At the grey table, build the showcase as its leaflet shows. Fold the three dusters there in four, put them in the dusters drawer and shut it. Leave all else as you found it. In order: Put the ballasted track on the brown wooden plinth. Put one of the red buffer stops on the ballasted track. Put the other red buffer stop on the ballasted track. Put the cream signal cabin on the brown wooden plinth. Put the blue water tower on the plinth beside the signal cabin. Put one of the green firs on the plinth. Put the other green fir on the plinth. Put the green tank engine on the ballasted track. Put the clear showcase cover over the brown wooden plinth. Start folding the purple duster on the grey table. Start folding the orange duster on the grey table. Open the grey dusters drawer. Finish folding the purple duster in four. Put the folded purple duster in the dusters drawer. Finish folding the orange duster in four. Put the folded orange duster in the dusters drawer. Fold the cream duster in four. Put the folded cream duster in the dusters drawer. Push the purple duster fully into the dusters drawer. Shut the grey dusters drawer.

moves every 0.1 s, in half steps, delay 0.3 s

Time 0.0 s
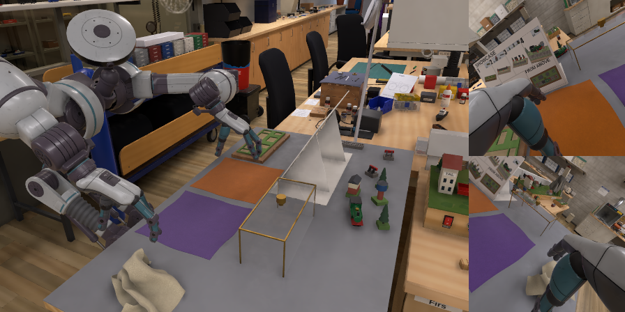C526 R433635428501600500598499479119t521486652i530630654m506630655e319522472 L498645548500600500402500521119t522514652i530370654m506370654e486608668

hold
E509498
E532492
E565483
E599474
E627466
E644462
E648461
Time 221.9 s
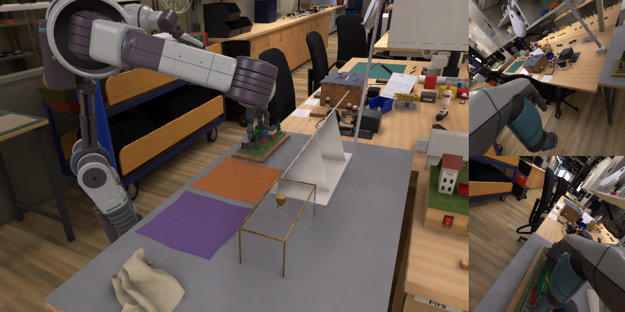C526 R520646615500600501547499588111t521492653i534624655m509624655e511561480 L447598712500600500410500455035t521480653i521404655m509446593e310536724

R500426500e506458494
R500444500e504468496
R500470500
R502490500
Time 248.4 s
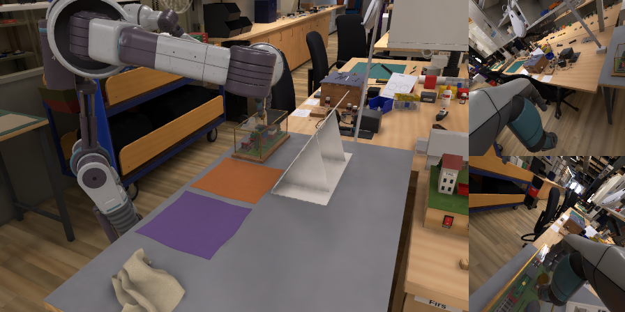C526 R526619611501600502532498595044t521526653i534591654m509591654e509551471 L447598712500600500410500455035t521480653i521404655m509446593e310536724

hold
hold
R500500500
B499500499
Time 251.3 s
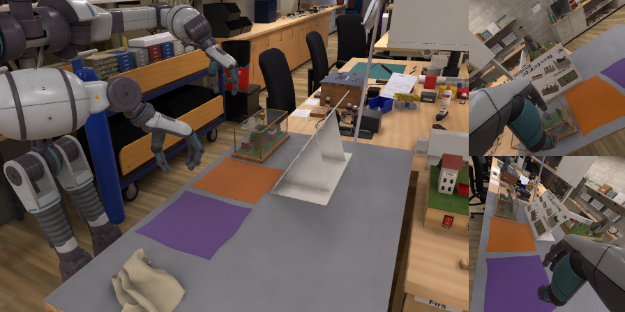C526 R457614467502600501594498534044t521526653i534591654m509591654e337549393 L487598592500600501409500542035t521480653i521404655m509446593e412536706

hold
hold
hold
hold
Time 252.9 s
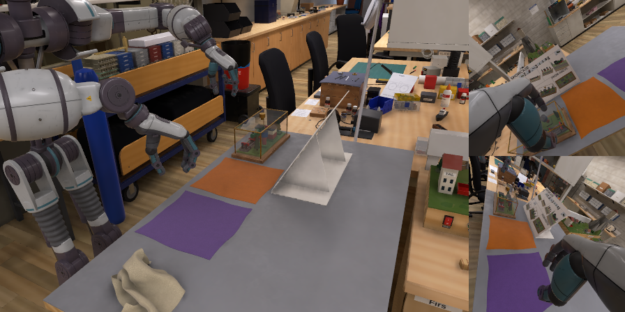C526 R456614466502600501594498534044t521526653i534591654m509591654e336549393 L487598591500600500410500543035t521480653i521404655m509446593e412536706

hold
hold
hold
hold
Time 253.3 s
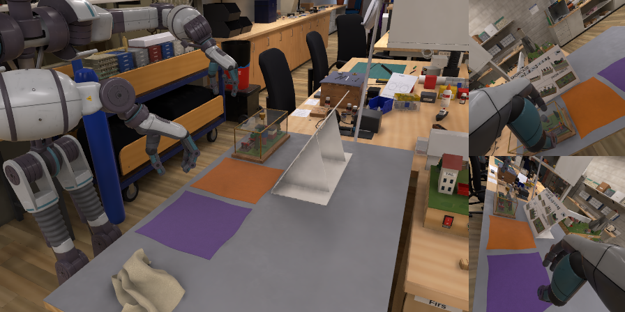C526 R456614466502600501594498534044t521526653i534591654m509591654e336549393 L487598591500600500410500543035t521480653i521404655m509446593e412536706

Lt500503501i500496501m499500504
Lt500513502i502485502m499499522
Lt500522501i505476501m498476548
Lt501524499i506477499m497440554
Lt501520498i506482497m498429537
Lt500513498m500448513
Lm500476501
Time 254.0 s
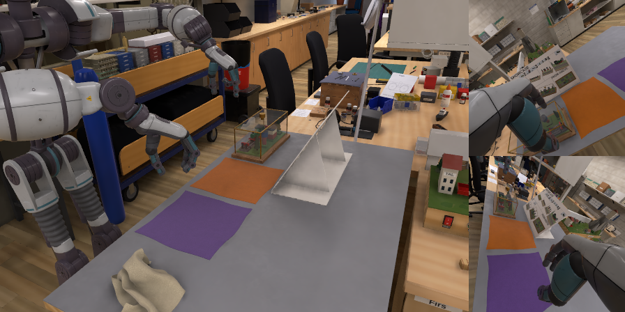C526 R456614466502600501594498534044t521526653i534591654m509591654e336549393 L487598591500600500410500543078t521501654i526380656m506423642e412536706

hold
Li501499500
hold
Rt500496501i500505502m500502501
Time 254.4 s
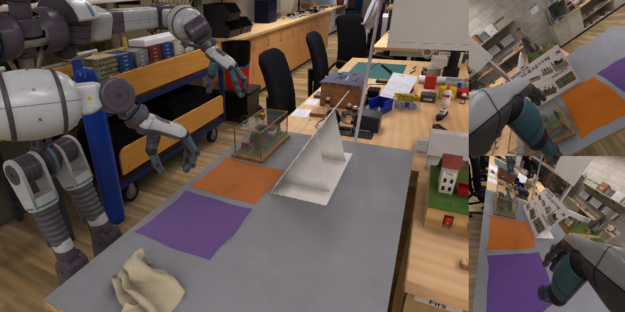C526 R456614466502600501594498534044t521526653i534591654m509591654e336549393 L487598591500600500410500543119t521513652i530371654m506370655e412536706

Rt500485502i499516503m500511502
Rt500476502i497530501m499524502
Rt500467498i496530498m498532500
Ri497519497m497525499
Rt500484497i499510497m498517498
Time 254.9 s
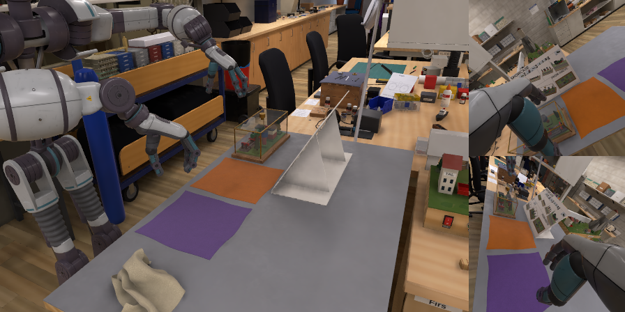C526 R456614466502600501594498534083t521507655i532614657m508608656e336549393 L487598591500600500410500543119t521513652i530372654m506370655e412536706

hold
hold
Ri500501500
hold
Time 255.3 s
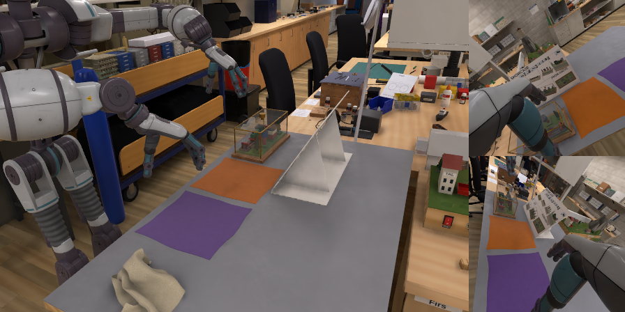C526 R456614466502600501594498534119t521486652i530629653m506629655e336549393 L487598591500600500410500543119t521513652i530372654m506370655e412536706

hold
R496504500500502500500t500502501i500495501m500497500 L493504486500502500500t500496501i500503501m500502500
R490510498500506500500t500505501i500493501m500495500 L485508469500504500500t500495502i500504501m500505500
R485516496500510500500i500493501m500495500 L477514451500506500500t500495501i500505500
R482520495500514500500t500506501i500495500m500495500 L472518440500508500500t500495501i500502500m500504500
R478522495500514500500t500505501i500495500m500495500 L466522430500510500500t500496500m500504499
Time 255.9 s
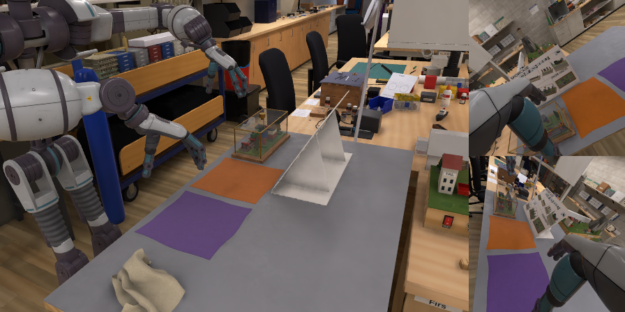C526 R456614467502600501594498533119t521487652i530627654m506629654e336549393 L486598589500600500410500544119t521511652i530373655m506371655e414537705

R476526496501516502500t500506501i500495500m500494500 L465524426500510500500t500497500i500497498m500504500
R476526496499516503500t500507500i500495500m500495500 L463524422500510500500i500490497m500505500
R478526495498516501500t500508500i500495500m500494500 L465524422500510500500t500497500m500506500
R476526496500516500500i500495500m500495500 L466526423500512500500t500495499e552528451
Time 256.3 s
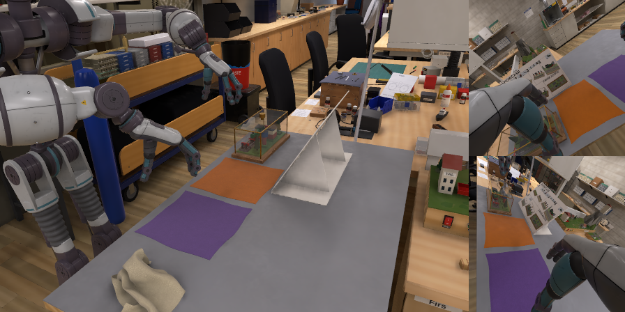C526 R451619465501600501597498522105t521494653i530618655m506621654e332552392 L479603575500600500413500550106t521506653i530382657m506378654e423542699

R476526496500516500500t500503498i500495500m500494500 L466530425500510500500t500506498m500505500e551528449
R476526496498516501500t500506499i500495500m500495500 L472536427499508498500t500508499m500505500
R476528496499516503500t500504500i500495500m500494500 L476546427500506500500m500505500
R479528497501516502500t500505500i500495500m500495500 L482550429500506500500m500505500
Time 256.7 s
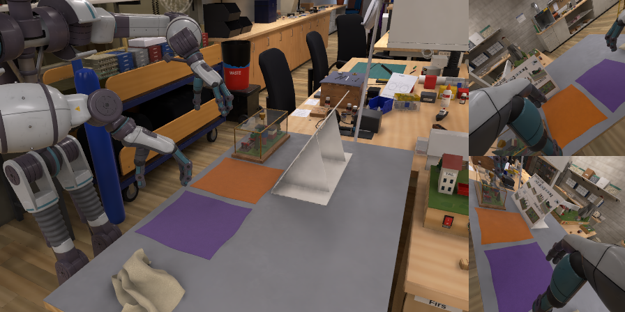C526 R447624465501600501599499512091t521502654i530612655m506615654e328555392 L473608561500600501417500556101t522501653i530376655m506383654e433548689

R481532498500516500500t500505500i500495500m500495500 L482552431498506501500m500505500
R483536501500514500500i500495500m500495500e495516503 L481554432m500505500
R484538503498514501500t500505500i500495500m500495500 L482554433500504500500m500505500
R487538504498512501500t500505500i500495500m500495500 L482552431499506498500m500505500e533540435
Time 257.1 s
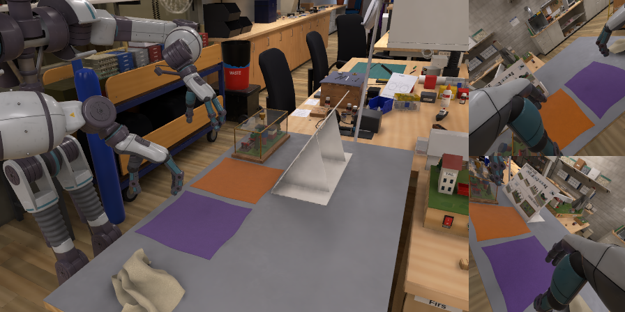C526 R442630464500600500600500500079t521508653i530606655m506608654e326559392 L468617546500600501419500559107t522510653i530376655m506389654e443557676

R487544504500512500500t500505500i500495500m500495500 L482554431499506498500m500505500e529540435
R487546506500512500500t500504500i500495500m500495500 L482552431499506498500m500505500
R490542507500510500500t500504500i500495500m500495500 L482552431m500505500
R490546507500510500500t500504500i500496500m500495500 L482556433500504500500m500505500
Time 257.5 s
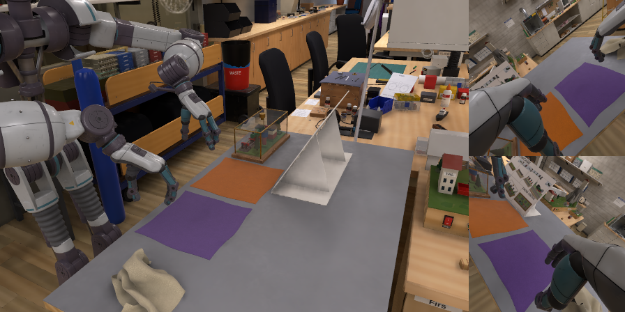C526 R439639464500600500599500490065t521515653i530599655m506602654e325563393 L464629530500600500422500562103t522510653i530376655m506397654e449566663

R491546504500510500500t500504500i500496500m500495500 L482556435500506500500m500505500
R493546503500508500500t500504500m500495500 L484558443m500505500e509538445
R495546504t500504500i500497500m500496500 L487564455497504499500m500505500e502536457
R495544504499502498500t500504500 L493570472t500496501i500497499m500499500e494536474
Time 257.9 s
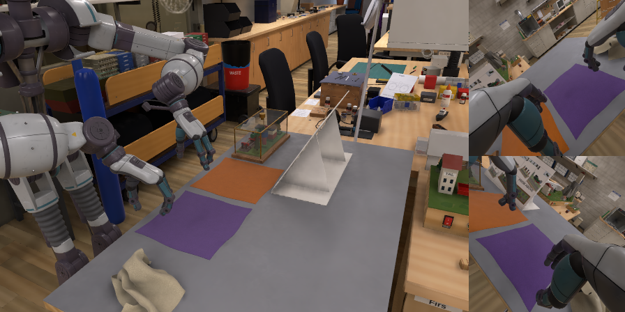C526 R437648466500600500598500482055t521519653i530594655m506595654e325569395 L460640516500600501424500565100t522510653i530376655m506403654e453576649

R497538504t500502500i500498500 L497570488t500492502i500499500m500500499
R498530501t501508499i500494499m500497499e504510505 L499560498500500500500t500497500i500497499m500501500
R500522500t500502500i501500500m500499500 L500542500t500496500i500500499m500504500
R500512500500500500500t500503500i500498500m500499500 L500524500t500495499i500505499
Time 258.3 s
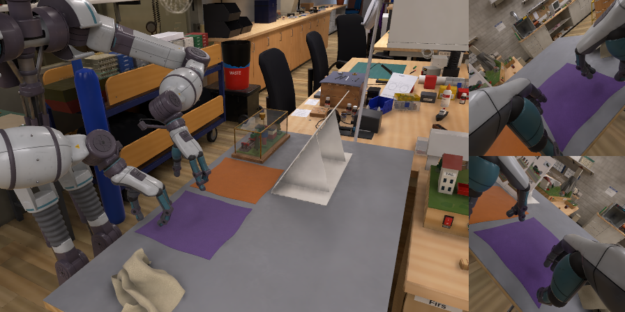C526 R436657466500600500598500480047t521523653i530591655m506591654e325574397 L459654510500600500425500566096t522507654i530376655m506405654e452584642

Rt500498501i500503501m500501501 Lt500491500i500509500
R500500500 Lt499490500i500510500
Ri500502500 Lt499489500i500510500
Lt500489500i500510500
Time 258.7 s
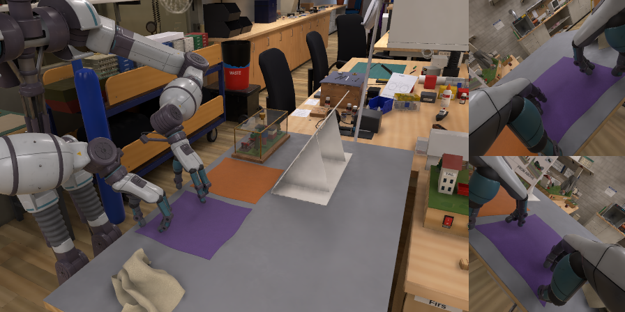C526 R436660466500600500598500480042t522527653i530589655m506590654e326575397 L459660510500600500425500566084t522500653i530381655m506409654e451586641

Lt500489500i500510500
Lt500490500i500511500
Lt500490500i500511500
Lt500491500i500511500
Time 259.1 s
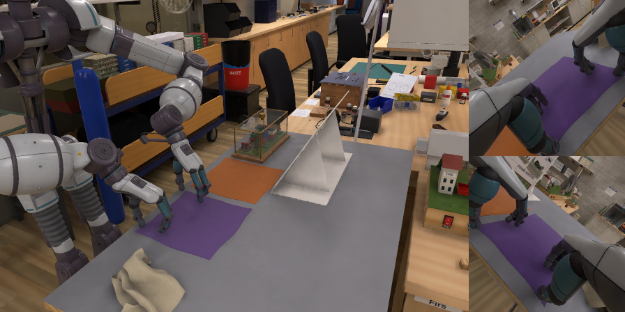C526 R436660466500600500598500480045t522525654i530591655m506591655e326575397 L459660510500600500425500566065t521486653i529394655m506409654e451586641

Lt500497500i500505500
Lt500497500i500505500
R500502500 L500502500t500498499m500502500
R500506500 L500506500t500499500m500500501
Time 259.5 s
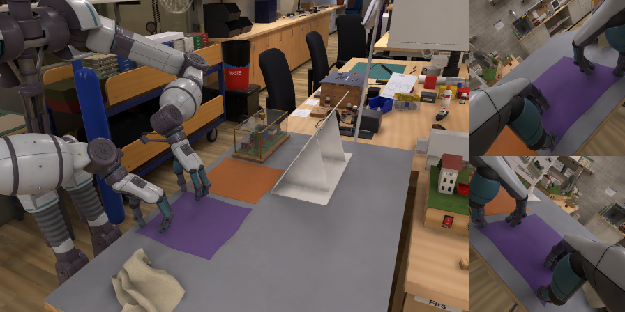C526 R436660466500600500598500480045t522525654i530591655m506591655e326575397 L459660510500600500425500566048t522476654i529406655m506409654e451586641

R500510500 L500510500t500497499i500502499m500501500
R500512500 L500512500t499500500i501500500m500499500
R502512499 L500512500t499500500
R500512500 L500512500t500501500i500499500
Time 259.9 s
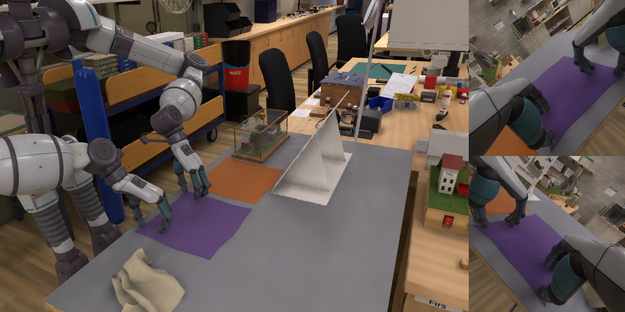C526 R436661466500600500598500480045t522525654i530591655m506591655e326575397 L459661510500600500425500566045t522475653i529410655m506409655e451587641

Rm499501500 L500512500
R499510498
R499508498 Lt501501501
L503508501t501502501
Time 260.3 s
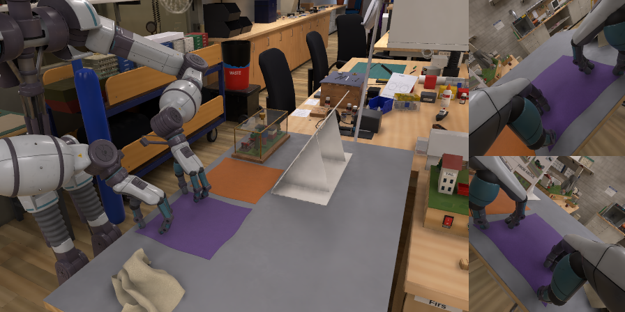C526 R436661466500600500598500480045t521525653i530591655m506591654e326576397 L458662510500600500425500566044t521474653i530409654m506409654e451588641

Rt500501499 L503506501m500500501
R499506498
hold
R499504498i500499500 L501506502t501503501
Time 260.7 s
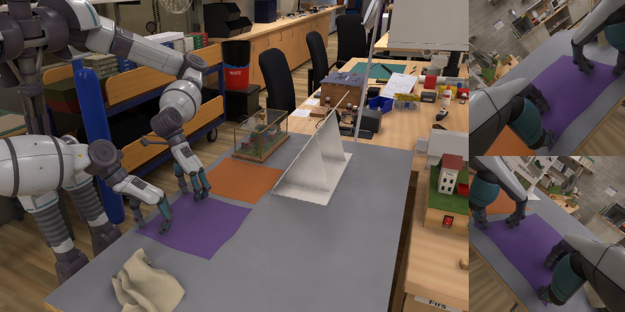C526 R436661466500600500598500480045t521525653i530591654m505591654e326576397 L458662510500600500425500566044t521474653i530409654m506409654e451588641

hold
Rt500499501m501501501
Lt502503500
hold
R500506500
hold
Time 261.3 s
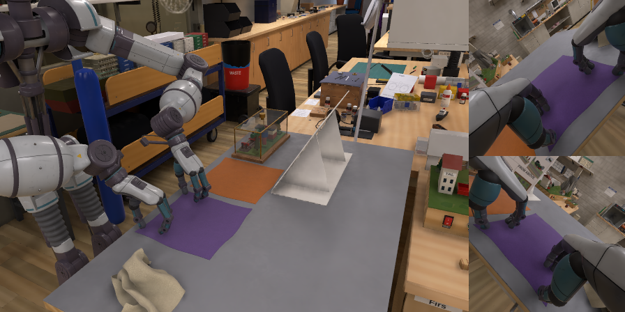C526 R436661466501600500598499480044t521526653i530590654m506591655e326576397 L459662510500600500425500567045t522475653i530409654m506410654e451588641

R500508500 Lm500498501
hold
R499508498m499501500
Rt500502500i500498500m499498500 Lt500499500i500501500m500502500
Rt500501500i501500500m499500500 Lt500496500i500504500m500504500
Rt501508499i500496500m500497500 L500508500
Rt501515498i500492499m501495499 Li500504500
Rt502519496i499489498m501494498 Lt500493499m500502500
R499506498t501514497i500489498m500494499 L503506501t501487498i500506499m500504499
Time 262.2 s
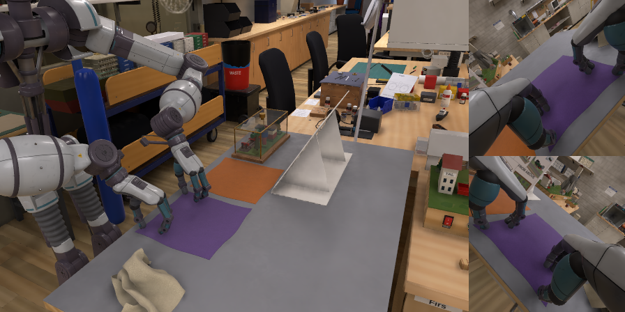C526 R436661466500600500598500480043t521526653i530590654m505590654e326576397 L458662510500600500425500566042t521474653i530411654m506412654e451588641

R499506498t500509498i500491498m500495499 Lt502482496i500509498m500506498
R499506498t500505499m500496500 Lt501485497i500509498m500506499
R497506499t500505499i500494499m500496500 Lt501490498i500507499m500505500
R497506499t500502500i500496500 L501504502t500494499i500505499m500504500
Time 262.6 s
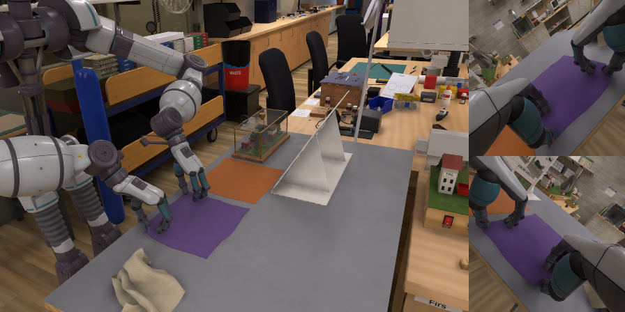C526 R436662466501600500598499480015t523545650i530579653m506582653e326576397 L458662509500600500425500567024t522462651i530418653m506417653e451588641

R497508499t500499501i500498500 L500506500i500504500m500504500
Rt499496502i500500501 L500508500t499513504i500494503m500496502
Rt499495502i500502501m500499501 Li500492503m499495502
R500500500500500500500 L500500500i500490502m499493502
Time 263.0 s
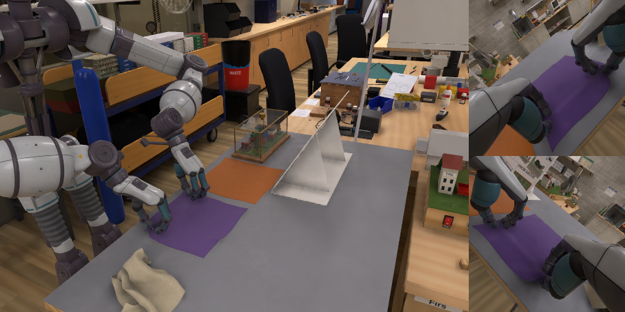C526 R436662466501600500598499480008t523548650i530574652m506579653e326576397 L459663510500600500425500566008t523452649i530425652m506422653e451588641

R502502499i500501501 Lt499510502i500491502m499494502
Rm500499500 Lt499510502i501492502
Rm500499500 L502504499t499510501
Rt500501500i500499500
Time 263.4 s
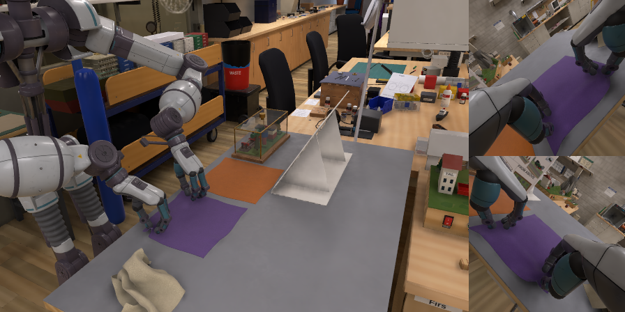C526 R436662466501600500598499480012t522544651i530576653m506578654e326576397 L458662509500600500425500566022t522461652i530419654m505418654e451588641

Rt500499500i500501500 Lt500505501m500498501
Rt500499501 Li500497500m500499501
Rt500498501
Rt500497501 Lt500501500
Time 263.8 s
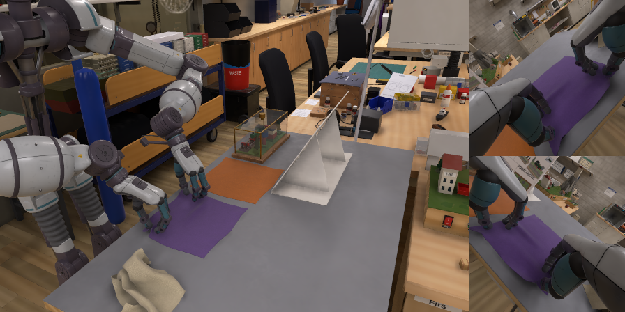C526 R437661466501600500598499480011t522544652i530575654m506577654e326576397 L458662509500600500425500566031t521469653i530417655m505416655e451588641

Ri500501501 Lm501500500
Rt499497501 Lt501499500i500501500m501501500
Rt500501500i500498500m500499500 Lt501494500i500506500m500505500
R500506500t500508498i500494498m500497499 Li500507500m500506500
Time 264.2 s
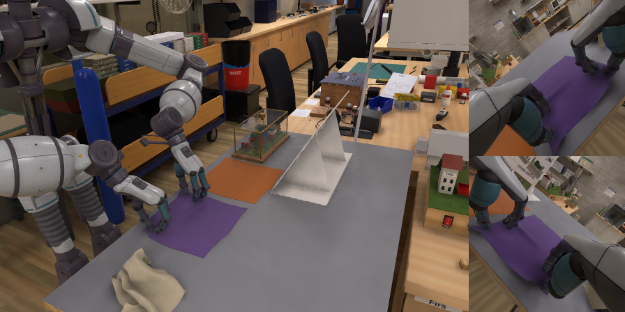C526 R437661466501600500598499480013t522543652i530576654m506577654e326576397 L459662509500600500425500566032t521469654i530415655m506417655e451588641

R500508500t501514496i499490497m500495499 L500508500t500493499i500507499m500506499
Rm500495499 Lt500493499i500507499m500506499
Li500506500m500506500
R499506498t501507497i500495498m500497499 L503506501i500505500
Rm500497499 Lt501496500i500505500m500505500
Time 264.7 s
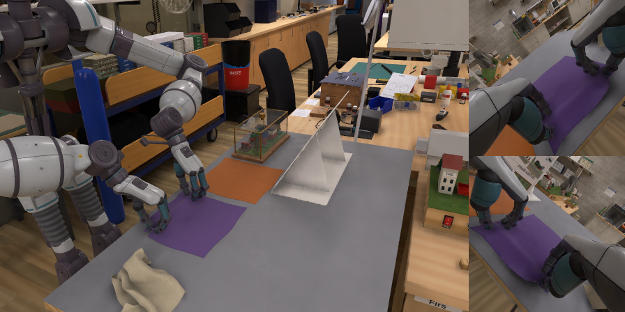C526 R437662466501600500598499480000t522551650i530570652m506573653e326576397 L458662509500600500425500566021t521464653i530422655m506424654e451588641

Ri500494498 Li500506500m500506500
Rt501507498 Lt500496501i500506500
R499508498 Lt500496500i499506499m500506499
Lt500495500i499507499m500506499
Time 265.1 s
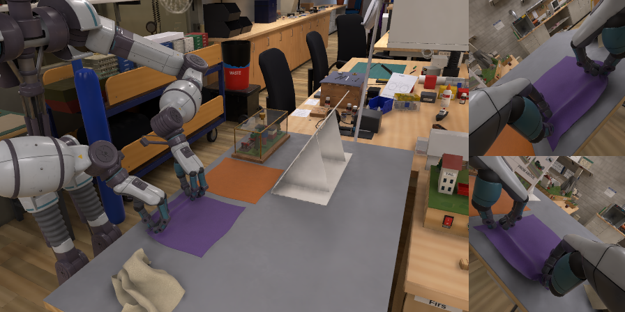C526 R437662466501600500598499480000t522551650i530570652m506572653e326576397 L459662509500600500425500566009t521458653i530428655m506429655e451588641

Rt501508498 L501508502t500494500m500505500
Rm500497499 Li500502499m500504500
R499506498 Lt500494499
Rt501508497i500493498 Lt500493498i500507498m500502499
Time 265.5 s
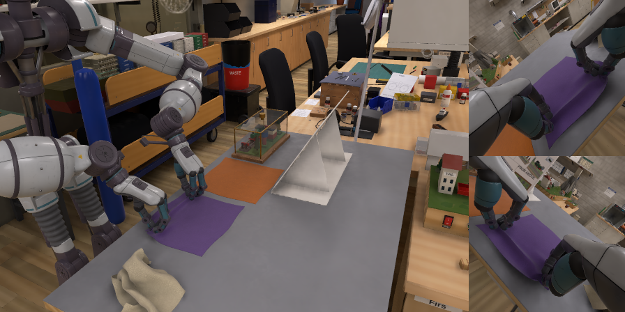C526 R437662466501600500598499480000t522552650i530569652m506572653e326577398 L458662509500600500425500566000t522454653i530433655m506437654e451588641

Rm500497499 L503506501t501487496i499513497m500504498
R501508497 Lt501481493i499517495m500506497
R499508498t501508497 Lt501480493
Li499515494m501506497
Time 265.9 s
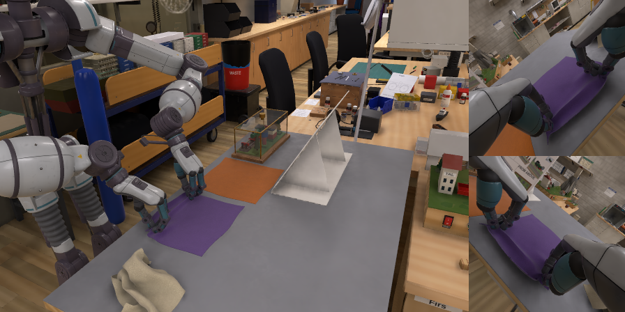C526 R437662467501600500598499480000t522552650i530569653m506571653e326577397 L458662509500600500425500566000t522452654i530433655m506438655e451588641

R499506498
hold
R499508498 L503506501t502480493
hold
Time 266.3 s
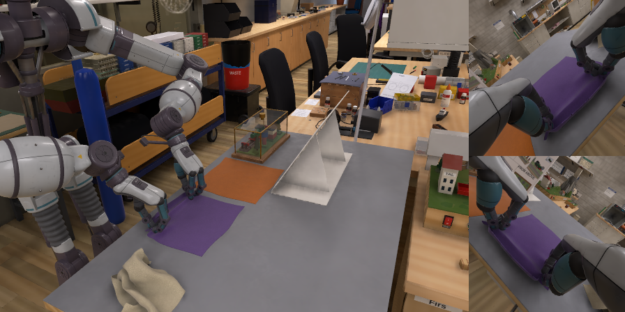C526 R437662466501600500598499480000t522552650i530569653m506570653e326577397 L458662509500600500425500566000t522452654i529435656m506440654e451588641

hold
R501502497 L503502501
R501498497 L504496500
R503490496 L506488499
R503482496 L506480499
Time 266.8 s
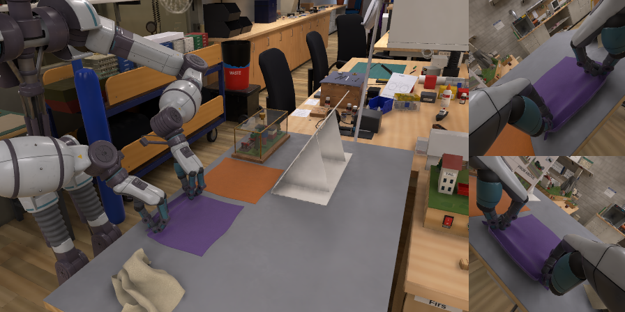C526 R437662466501600500598499480000t522552650i530569653m506570653e326577397 L458662509500600500425500566000t521452654i529435656m506440654e451588641

R505476497501500502500m500498500 L504476498
R506474499i500495498 L503476496
R506474499 L503476496
R504478498t501507498i500494498m500498499 L504478498
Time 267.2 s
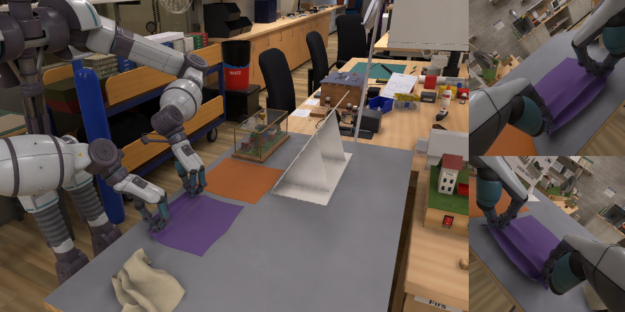C526 R437658466501600500598499480000t522555650i530568652m506569652e326575397 L460658509500600500425500566000t521452654i529435655m506440654e451586641

R502484499499500503500 L504484498
R502488499i499494498 L504488498
Ri499493498
hold
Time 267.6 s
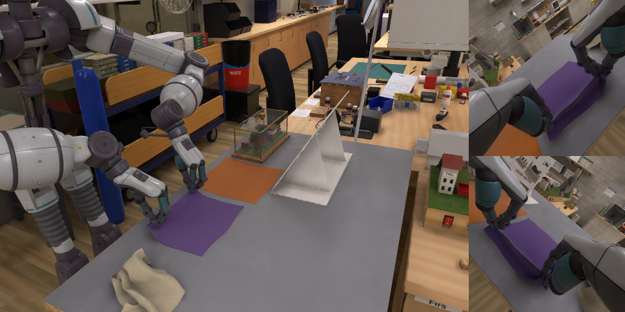C526 R438653465500600500598500480000t522555650i530568653m506569653e327573396 L460654509500600500425500566000t521452654i529435655m506440654e452585641

Rm501497499 L498502501
Rt502508497
Ri500493497
hold
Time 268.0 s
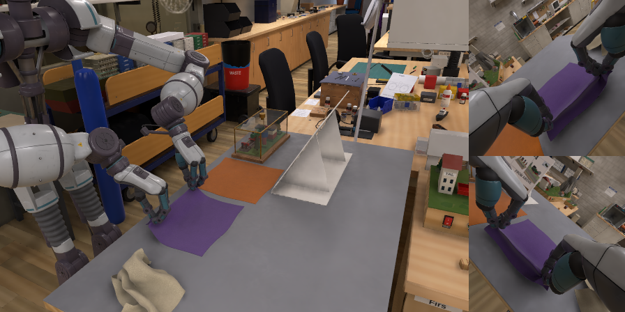C526 R438653465499600500598501480000t521555650i530567653m506568653e327572396 L460653508500600500425500566000t521452654i529435655m506440654e452584641

R500500500 L500500500
R504494498501502502500 L505494497504500503500
R510486493501504506500 L510486493505498506500e513484485
R517476490503506512500 L515476490507496510500e519476475
R523472487503506516500e535472499 L521470488511494513500
R528470484504506518500 L526468485513494514500
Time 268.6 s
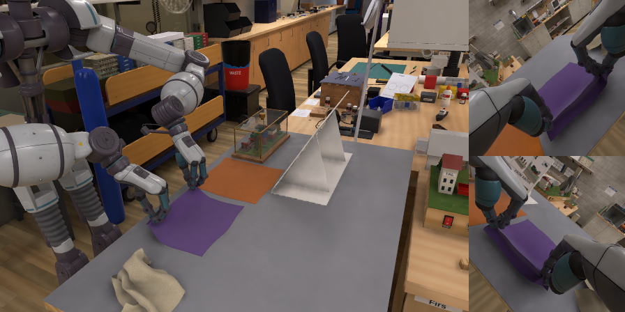C526 R439651465498600500598502479000t522555650i530567653m506568653e328572396 L461651508498600502425498566000t521452654i529435655m506440654e454583640

R533470482505504520500 L533466480514496515500
R537476480506502522500 L535474481515498517500
R541478478506502522500 L539480479516498519500
R543486479504500522500 L542486478513500518500
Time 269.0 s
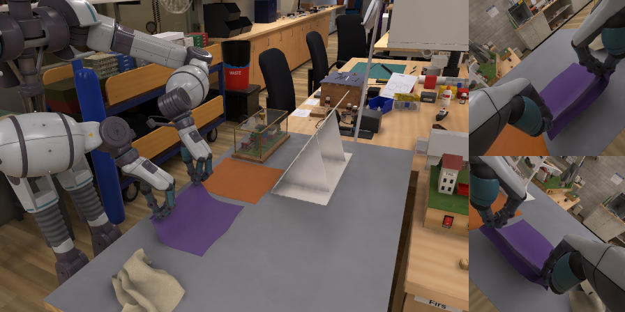C526 R445644462484599504595517475000t522555650i530567653m506568653e336567396 L467644505487599511423483562000t521452654i529435655m506440654e458578632

R545496478504500522500 L543494475513500518500
R545504478504500522500e559490521 L544506477515500517500
R545512478506500522500e560492523 L542514478516500519500
R543518479506500522500 L542518478515500517500
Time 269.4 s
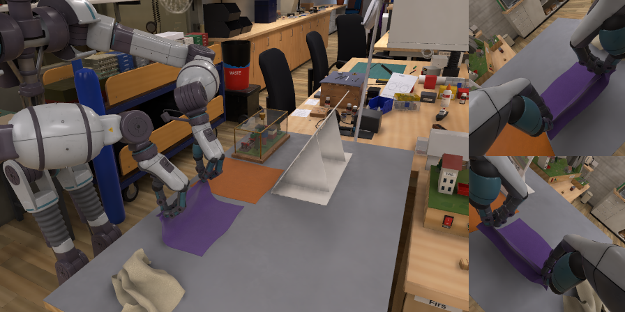C526 R452642458470595508592531476000t522555650i530567653m506568653e347564399 L474642501476595519426469560000t521452654i529435655m506440654e462574622

R542526480506500522500 L541524478515500517500
R538528482505500520500 L539528479511500515500e502498439
R536530483503500516500 L535530481510500511500
R531536485502500514500 L532534484509500509500
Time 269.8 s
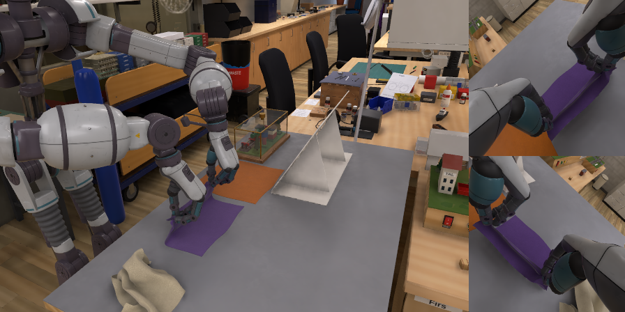C526 R461646453454588512585548478000t522555650i530567653m506568653e359564405 L483646497462587531432451555000t521452654i529435655m506440654e463574609

R527540487502500513500 L528540484507500510500t502480493
R527538487503500510500 L528538484506500508500
R527532487502500508500 L526532485505500506500
R519528489501500506500 L522526490504500505500
